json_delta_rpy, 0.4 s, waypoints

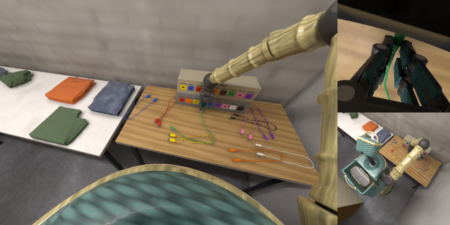R 780 -34 62, 5 0 -100, 6 -100 1, 13. Base. Camera 125 22 702, 62 19 -76, 30 -96 0

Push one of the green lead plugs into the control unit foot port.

{"arm": {"position": {"x": 3.0, "y": 0.5, "z": -1.3}, "rotation": {"roll": 0.0, "pitch": 0.0, "yaw": 0.1}, "grip": 0.00}, "base": {"forward": 0.1, "left": 0.0, "turn_left": 0.0}}
